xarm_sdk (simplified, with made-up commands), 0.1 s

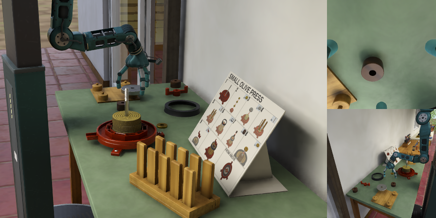R 342 -4 113, -6 -2 -100, -90 -43 6, 128, tips 0 -72 152, 63 36 153, -63 36 152. Base. Camera -460 -1731 723, 45 82 -35, 88 -47 3
arm.set_servo_cartesian([342.1, -4.1, 112.5, 176.6, 0.4, -64.8])
arm.set_gripper_position(737)
arm.move_thumb(0.0, -72.3, 152.4)
arm.move_index(62.6, 36.1, 152.8)
arm.move_middle(-62.7, 36.2, 152.4)
base.move(0.0, 0.0, 0.0)

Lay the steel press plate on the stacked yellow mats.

arm.set_servo_cartesian([361.7, 46.0, 107.6, 178.3, 0.7, -59.8])
arm.set_gripper_position(735)
arm.move_thumb(0.0, -71.9, 152.3)
arm.move_index(62.4, 36.2, 152.8)
arm.move_middle(-62.4, 36.2, 152.4)
